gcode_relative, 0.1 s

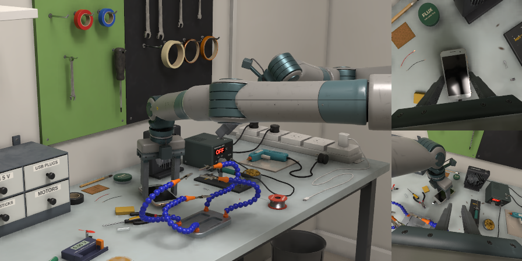R 668 160 210, 67 11 -74, 16 -99 -1, 30. L 813 272 20, 8 -4 -100, -43 -90 0, 77. Camera -404 1572 689, 62 -74 -26, -77 -64 1

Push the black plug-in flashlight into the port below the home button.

T2 G91 G1 X0.0 Y0.0 Z0.0 A0.0 B0.0 C0.0 S67.2
